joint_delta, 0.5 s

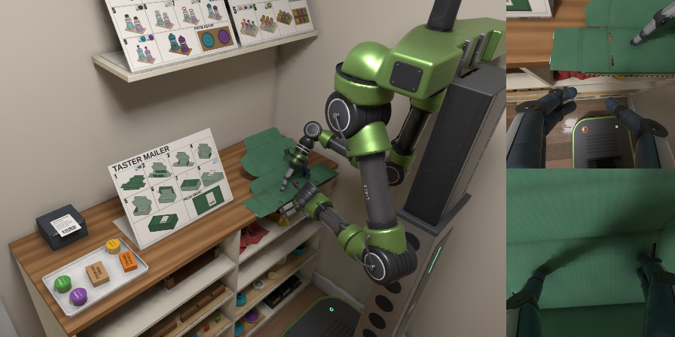R joints -9 -2 104 39 -91 106, 446 -92 876, 1 -1 -100, -4 -100 1, 126, tips 0 -75 145, 12 74 146, -12 75 146. L joints -17 -41 130 42 -56 71, 313 99 907, 58 -7 -81, -15 -99 -2, 40, tips 0 29 145, 12 -28 146, -12 -28 147. Torso joints 702. Base. Camera -333 1032 1845, 56 -61 -56, -71 -70 6

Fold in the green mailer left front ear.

R502497484503509490492t500506502i500494502m500488504 L596531500499395541501t500501500i500500500m500500500 T499
